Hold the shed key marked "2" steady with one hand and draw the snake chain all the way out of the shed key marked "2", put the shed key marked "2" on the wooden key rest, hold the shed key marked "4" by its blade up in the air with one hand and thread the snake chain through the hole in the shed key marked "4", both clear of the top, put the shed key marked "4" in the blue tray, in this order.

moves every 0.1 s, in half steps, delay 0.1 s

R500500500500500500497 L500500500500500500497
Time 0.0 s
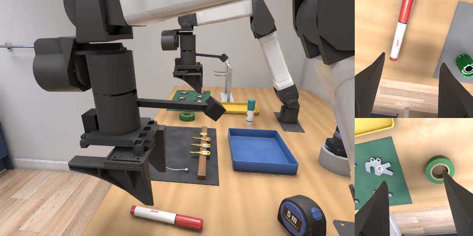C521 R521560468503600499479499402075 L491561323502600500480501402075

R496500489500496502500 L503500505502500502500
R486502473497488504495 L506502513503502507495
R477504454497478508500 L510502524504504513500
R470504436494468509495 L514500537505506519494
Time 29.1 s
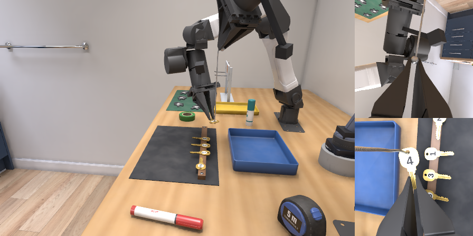C521 R522559395519585451402518493007 L524512388456556570414497448009

R502488498 L505520497
R504482499498502502500 L507518497
R512476500 L514516500
R520472501495504503500 L522516502
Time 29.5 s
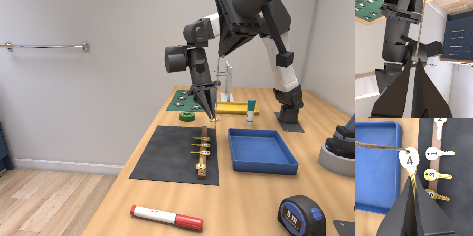C521 R523557395519585450402518493007 L525516387456557570414497448009

R528468505493504505500 L528514503
R536466502493504505500 L532512501502500500500
R538464502493506505500 L538510502
R537464506493508505500 L542508503
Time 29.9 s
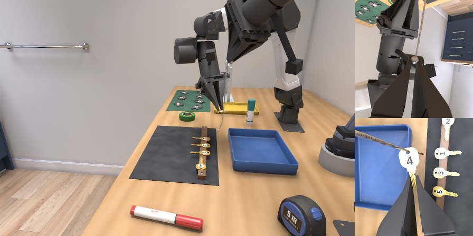C521 R528551396515583447401515495007 L530519387456556570414497449009

R544462505493506505500 L544506503
R544460505493504503500 L544506503
R541462507493504503500 L542506503
R542464503493504503500 L542510505
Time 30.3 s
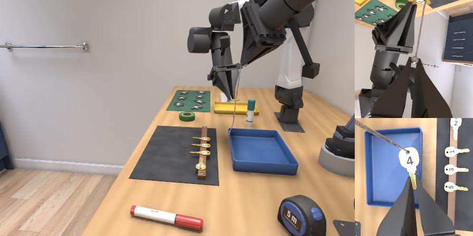C521 R536544397511582443401512499007 L539521388456556570414497449009

R540468503 L538514504
R534472504496504501500 L534518502
R528478503 L528522501
R522482502 L522526500502500498500
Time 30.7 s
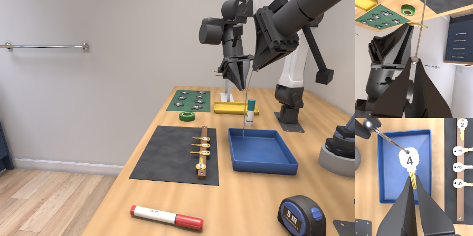C521 R543538398508580441401510501007 L546524389456556570414497449009

R514488502 L516530499
R508492501 L511532498
L507534497
L505534495
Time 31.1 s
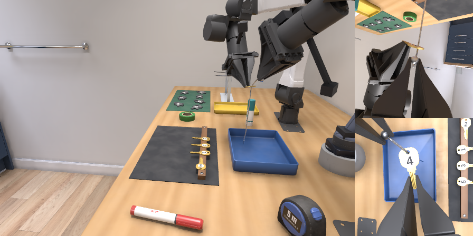C521 R545537399508580441401511501007 L549530389457556570414498449009

L503532494
L502528498
L500518500
hold
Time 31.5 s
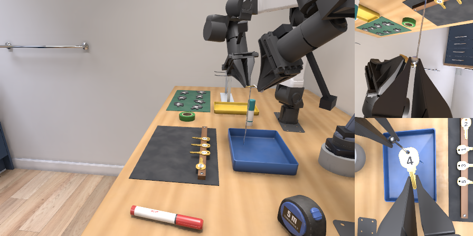C521 R545537399508580441401511501007 L550536388456556570414498449009

hold
hold
hold
hold
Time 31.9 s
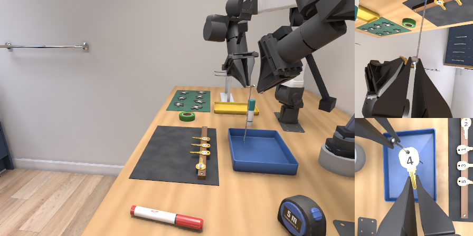C521 R545537399508580441401511501007 L550537388456556570414498449009

hold
hold
hold
hold
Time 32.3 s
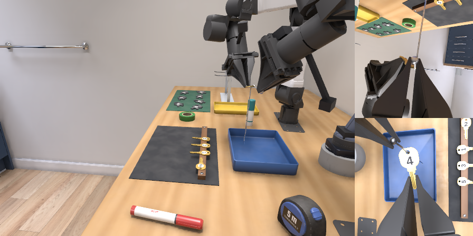C521 R545537399508580441401511501007 L550537388456556570414498449009

hold
hold
hold
hold
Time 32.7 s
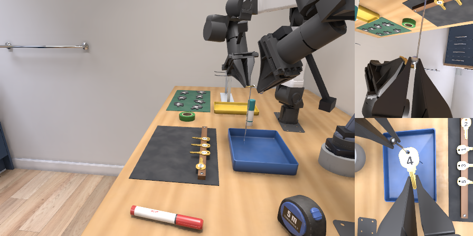C521 R545537399508580441401511501007 L550537388456556570414498449009

hold
hold
hold
hold
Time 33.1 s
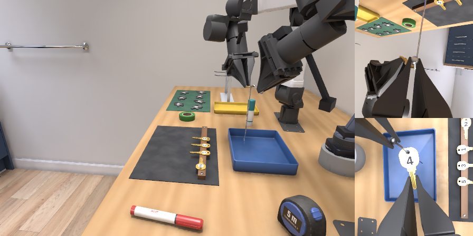C521 R545537399508580441401511501007 L550537388456556570414498449009

hold
hold
hold
hold
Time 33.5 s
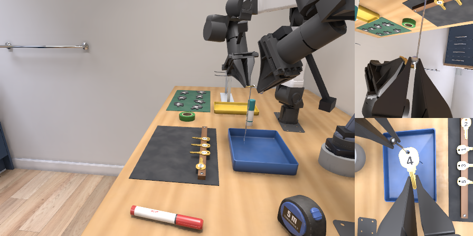C521 R545537399508580441401511501007 L549537388456556570414498448009

L502500498500500500512
hold
L500500498
hold
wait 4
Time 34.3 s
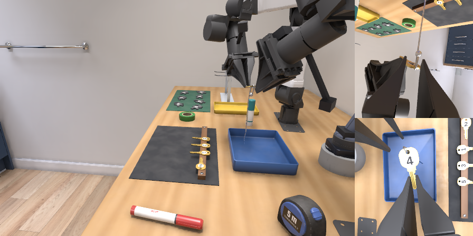C521 R545537399508580441401511501007 L550537388456556570414498449021

hold
hold
hold
hold
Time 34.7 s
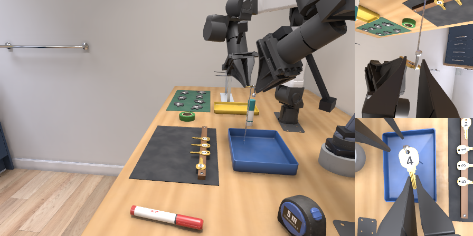C521 R545537399508580441401511501007 L550537388456556570414498449021

hold
hold
L509496485
R503498496500498500500 L517492468
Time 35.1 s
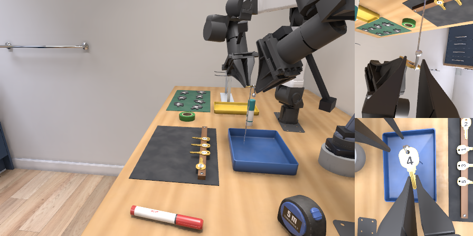C521 R545537399508580441401511501007 L550537388456556570414498449021

R507508495504496503500 L519488446
R511524496507492505500 L513488431
R515544492511488506500 L499490421
R520556491517486507500 L483492420
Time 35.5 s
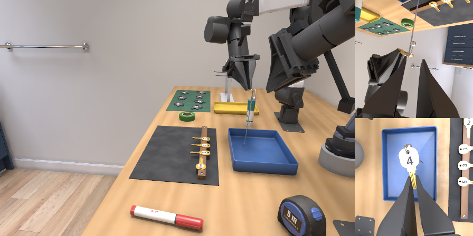C521 R546540398508582444400509498007 L553534377456556571414498449021

R520562491519484507500 L472494422
R522564491519484507500 L466494423
R522564491519484507500 L466494425
R524566490517484507500 L468496426
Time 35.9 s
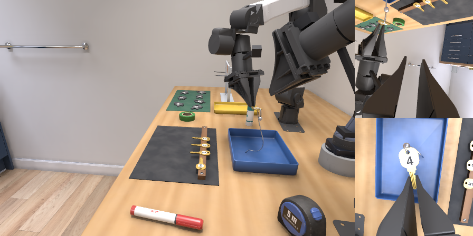C521 R550552397509589456401505489007 L547532362456556571414498448021

R522564489517484505500 L476498439
R524564490517486505500 L483498455
R524562490515486505500 L492498474
R524562492513488504500
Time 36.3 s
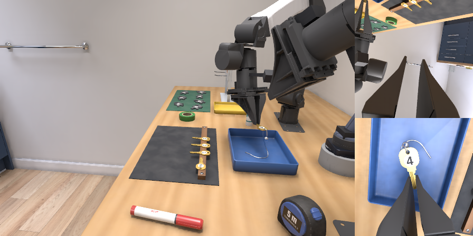C521 R555564394509594468402502479007 L542531351456556570414498448021

R517560493512490502500
R513558496510492502500
R507550497508496501500
R504544499504498501500
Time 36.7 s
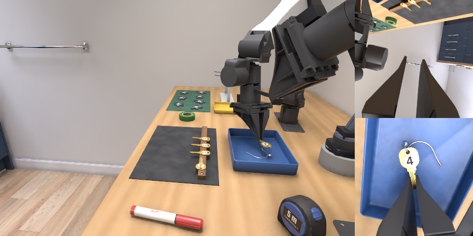C521 R558575393509596475404502474007 L542531351456556570414498448021

R500532498 L500498498
R500522500
hold
R502506500
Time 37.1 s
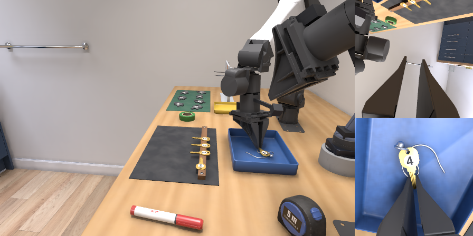C521 R558581393509597476404502473007 L542531351456556570414498448021

hold
R504504501
hold
hold
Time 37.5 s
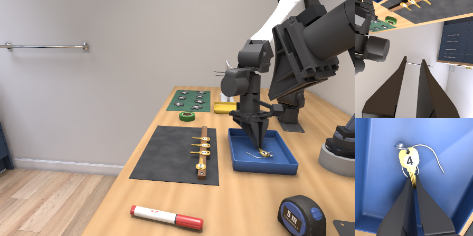C521 R558581393509597476404502473007 L542531351456556570414498448021

hold
R502502502502500500514
R502496502
R502482502
R502460500
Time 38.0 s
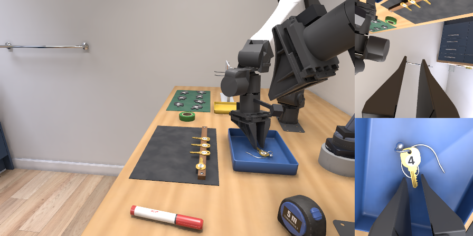C521 R558581393509597477404502473021 L542531351456556570414498448021

R498436498
R496422499
R498416500500500500500
R502418498
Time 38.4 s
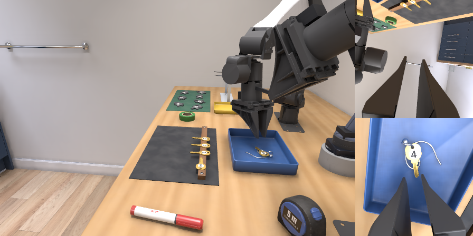C521 R558570393509597476404502473021 L542531351456556570414498448021

R502430498
R502446500
R502468500
hold
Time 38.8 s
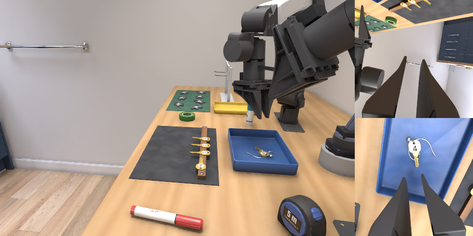C521 R558557393510597477404503473021 L542531351456556570414498448021

hold
hold
hold
hold
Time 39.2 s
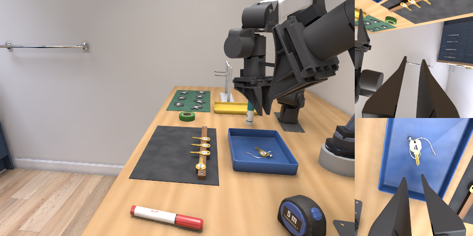C521 R558556393510597477404503473021 L542531351456556570414498448021

hold
hold
hold
hold
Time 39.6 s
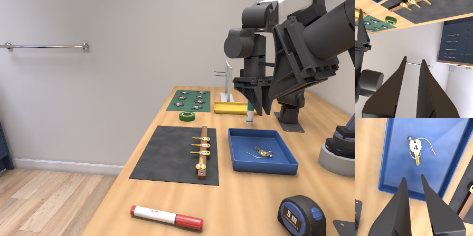C521 R558556393510597477404503473021 L542531351456556570414498448021

done
